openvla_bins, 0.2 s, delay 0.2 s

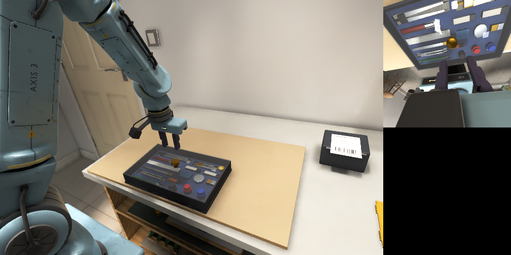R -78 48 662, 13 86 48, 86 14 -49, 34. Base. Camera 499, -12 -87 -48

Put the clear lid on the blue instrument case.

125 120 121 128 128 128 255 128 128 128
